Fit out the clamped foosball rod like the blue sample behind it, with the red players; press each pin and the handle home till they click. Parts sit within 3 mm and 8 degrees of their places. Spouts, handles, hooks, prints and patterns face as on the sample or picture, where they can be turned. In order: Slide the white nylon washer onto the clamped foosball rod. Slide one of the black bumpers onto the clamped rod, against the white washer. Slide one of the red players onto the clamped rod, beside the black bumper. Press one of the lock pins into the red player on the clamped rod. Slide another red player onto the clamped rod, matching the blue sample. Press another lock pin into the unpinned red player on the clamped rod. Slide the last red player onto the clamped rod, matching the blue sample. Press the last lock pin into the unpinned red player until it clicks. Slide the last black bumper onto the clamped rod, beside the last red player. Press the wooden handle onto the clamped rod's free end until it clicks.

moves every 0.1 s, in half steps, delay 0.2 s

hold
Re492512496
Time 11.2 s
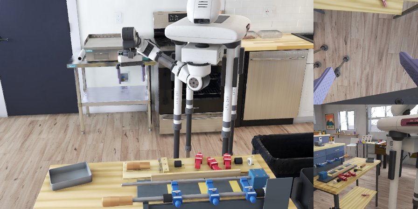C521 R465626642502599486407496464110e480605732

Re480530490
Re474542485
Re479532485
hold
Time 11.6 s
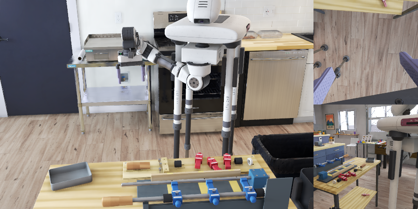C521 R465626642502599486407496464110e478608731

hold
hold
hold
B501498501
B502495502
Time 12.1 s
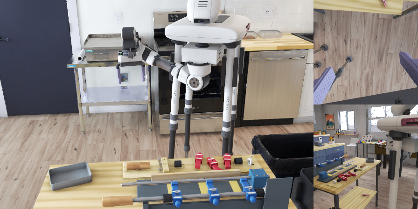C521 R465626642502599486407496464110e476612729

B505490504
B507485506
B509480508
B511476509
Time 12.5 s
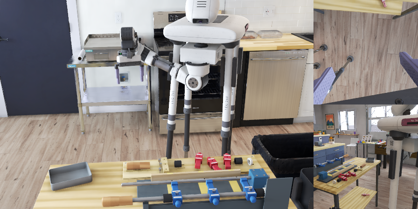C521 R463626641502599486407496463110e474612728

B513472511
B515469512
B517465514
B518463515
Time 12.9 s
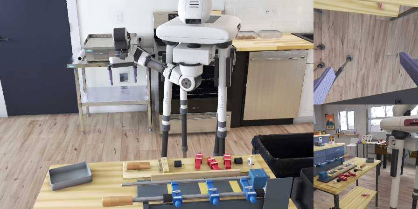C521 R454626637502599486408496460110e463612725

B519461515
B520459516
B520458517
B520457517
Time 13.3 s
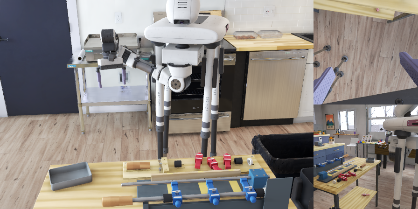C521 R441626629503599486410496456110e447612718

B521457517
B521457517
B520459516
B519460515
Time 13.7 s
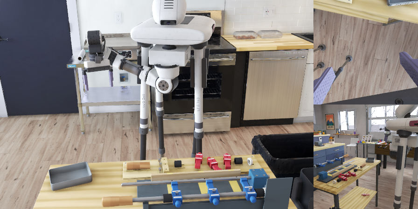C521 R425626619504599486413496451110e424612707

B518462515
B517465514
B515468513
B513471512
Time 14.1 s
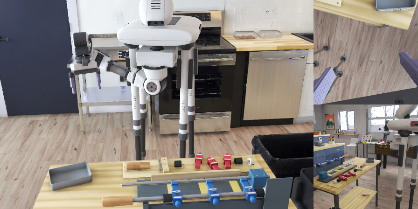C521 R414626612504599487415496447110e411612700

B512475510
B510480508
B508484506
B505488505
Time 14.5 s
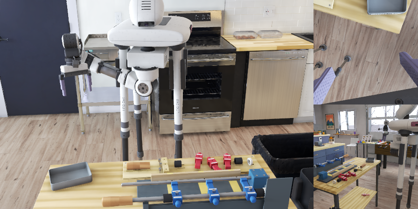C521 R405626605505599487417497444110e397612692

B503493503
hold
hold
hold
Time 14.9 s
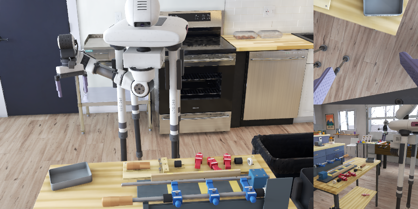C521 R402626603505599487418497444110e394612690

hold
hold
hold
R512502499500498500460e502494503
R525506497499496498460e508484507
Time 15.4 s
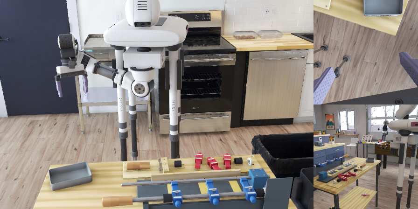C521 R403626603505599487418496444110e394612690

R544512495499492498460e511478512
R561518492500490497500e506488501
R579522489499486496460e498500487
R594526486499482496467
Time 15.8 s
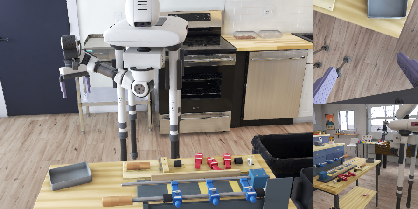C521 R410628602506599487420497440087e395609691

R601528485499482496500
R604528486498482494500
R605528487498482494500e489512451
R605530487498482494500e490512443
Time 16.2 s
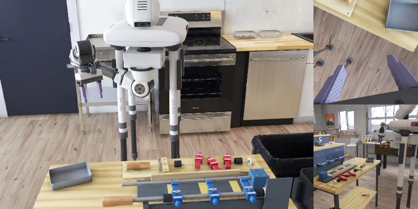C521 R427633600510599487427498432070e394609687

R604530486498480494500
R604528486500480493500
R604528486501482494500
R604530486499482496500
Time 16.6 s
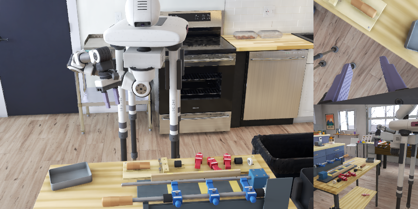C521 R450640597515598488437500422047e392611675

R602530487498482494500
R602528487498482494500
R602528487498482494500e524500408
R604528486498480494500e530502403
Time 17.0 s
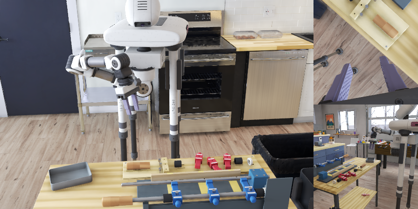C521 R473646594520597490449502414047e395608659

R604528486498480494500e534518395
R604528486498482494500e541528390
R604528486498482494500e551520398
R602530487499482496500
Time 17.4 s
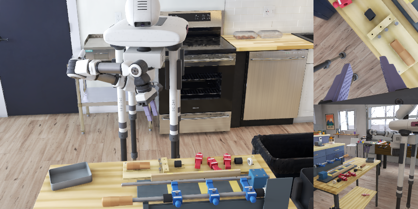C521 R498653591526596493464503407047e404611632

R603530488499482496500
R602528487498482494500
R601528485498482494500
R603528484498482494500
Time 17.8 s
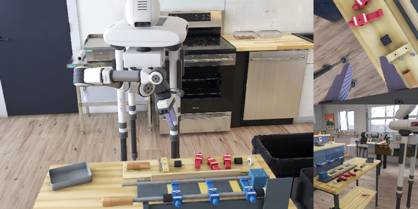C521 R518659588529596496475504403047e414611617

R604528486498482494500
R602530487498482494500
R602530487498482494500
R603528484498482494500
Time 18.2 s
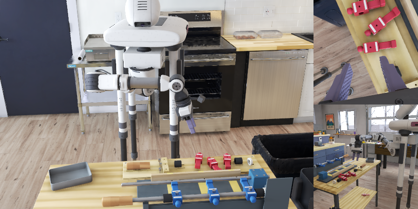C521 R541665586533594500489504401047e432613601

R603528484498482494500
R601528485498482494500
R601528482498482494500
R601528482498482494500
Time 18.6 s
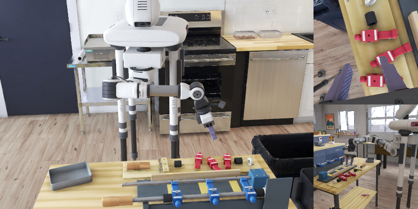C521 R563672583536593504503503400047e452618591

R601530485496482495500
R597528486496482495500
R584524485499484496500
R567518486499488496500
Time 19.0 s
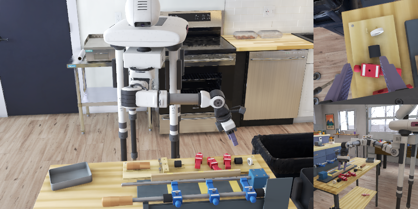C521 R588679580539592509519501402047e478627585

R547514490498492497500
R530508493498496497500
R514504495
hold
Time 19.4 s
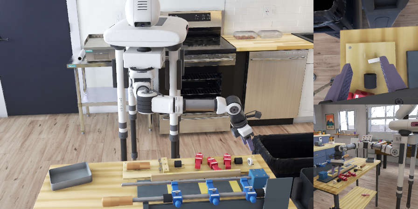C521 R601682579540591512527501404047e488631585

R500500500500500500500
hold
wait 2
R496508495500500500497
R494520492
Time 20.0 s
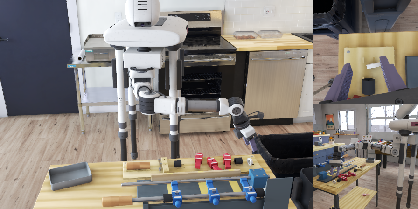C521 R603683578541591512528500404047e489631585

R491536487
R491546487499500498500
R492552489
R492554493
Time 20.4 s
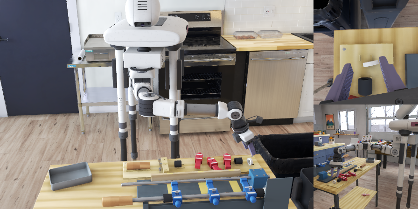C521 R601688576541591512528500404044e488634584

R496544495
R499532498
R500520500
R500512500
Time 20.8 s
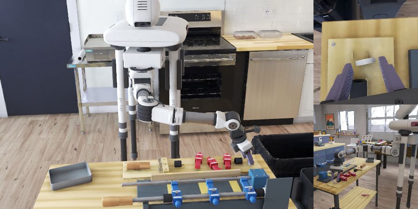C521 R600699575541590511528500404044e487640584

hold
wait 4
R500502500500500500481
hold
hold
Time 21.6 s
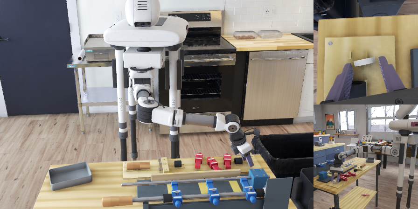C521 R600701575541590511528500404044e487641584

hold
hold
hold
hold
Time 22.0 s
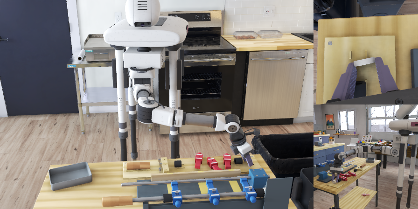C521 R600701575541590511528500404032e487641584

R500494500500500500490
R500486500
R496476498
R488466497
R472456493
R457452485500502500500
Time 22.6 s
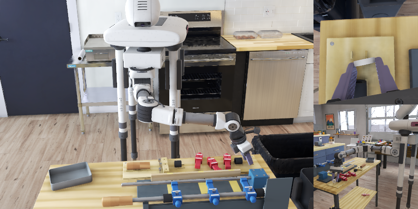C521 R599697574541590511527499404032e486638584

R437454479
R422458475500502500500
R410464472500504500500
R404470471500504500500
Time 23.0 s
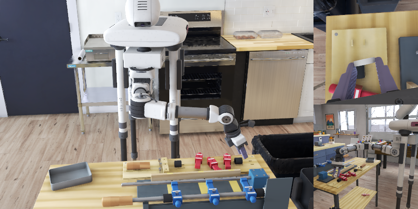C521 R588687571541590510526499404032e473633584

R401474471501504502500
R401476471501504502500
R400480469
R400484469500504500500
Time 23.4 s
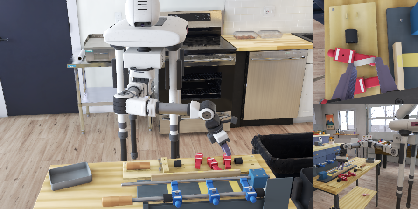C521 R568681564542590509523499403032e454631587

R400490469
R400492469500504500500
R399494468500504500500
R397496469501504502500
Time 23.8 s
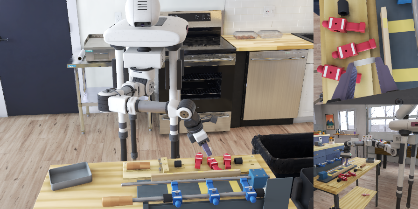C521 R546678558542590508521499402032e437631593

R399498468501504502500
R399500468500504500500
R399500468500504500500
R397500469500504500500
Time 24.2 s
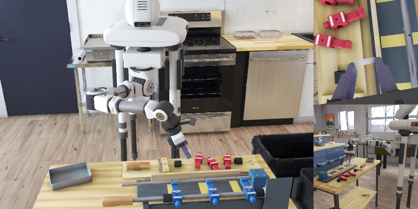C521 R526677552542591507518499402032e427633599

R400502469500504500500
R400506469498504501500
R399510468500504503500
R399514468501504502500
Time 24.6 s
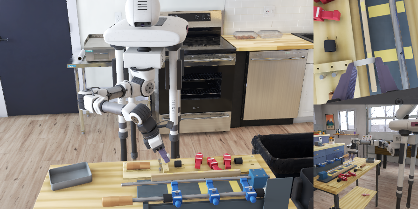C521 R504677545543590506515499401032e417635607

R400520469500504500500
R400522469500504500500
R402524468500504500500
R405528468498504501500
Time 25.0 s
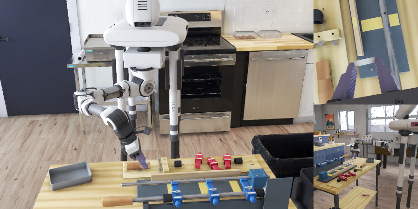C521 R482680538542590505512499401032e411638613

R416530467498504501500
R431532467
R452532466501502502500
R472530469
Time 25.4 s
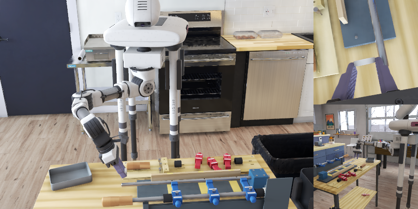C521 R462686531543590503509499400032e409641615

R491524474498502501500
R506518481
R509512488
R508506494
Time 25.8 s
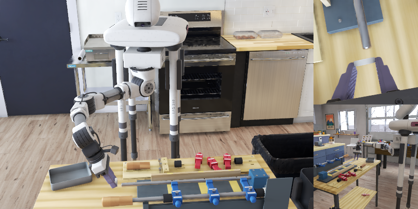C521 R455692524542591503508499400032e413644611

hold
hold
hold
R502500499
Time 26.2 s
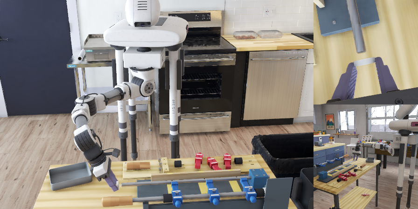C521 R456694522542591502508499400032e413645610

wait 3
R501500502
R504500502502500499500
R508500504
R512500503
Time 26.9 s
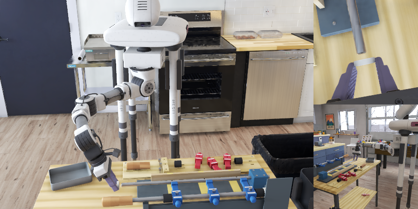C521 R456694523542591502508499400032e413645610

R517498503
R521498502
R531500502
R542500504500500497500
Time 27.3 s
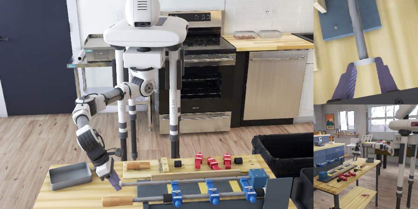C521 R460693523543590503508500400032e414645610

R561500505
R578500507
R593500508
R600500508
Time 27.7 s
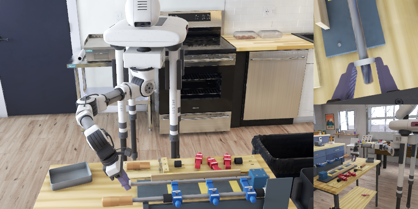C521 R470694524544590503508500400032e415645608

R603500508
R603500508
R606500509
R606500509
